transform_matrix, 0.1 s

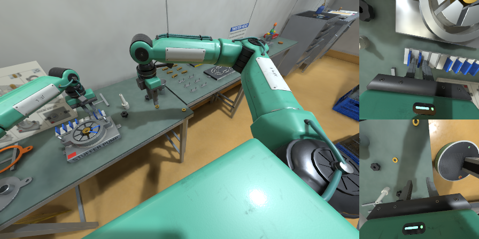R 547 -131 161, 0 0 -100, -99 -14 0, 38. L 739 164 45, 0 0 -100, -15 99 0, 18. Base. Camera 124 -37 520, 56 -31 -77, -48 -88 0
right matrix: 0.144 -0.990 0.004 0.547 -0.990 -0.144 -0.002 -0.131 0.003 -0.004 -1.000 0.161; gripper: 0.038
left matrix: -0.989 -0.148 -0.002 0.739 -0.148 0.989 0.003 0.164 0.001 0.003 -1.000 0.045; gripper: 0.018
base: 0.000 0.000 0.000

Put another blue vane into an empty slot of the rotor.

right matrix: 0.144 -0.990 0.004 0.547 -0.990 -0.144 -0.003 -0.131 0.004 -0.004 -1.000 0.161
left matrix: -0.989 -0.147 0.000 0.739 -0.147 0.989 0.003 0.165 0.000 0.003 -1.000 0.042
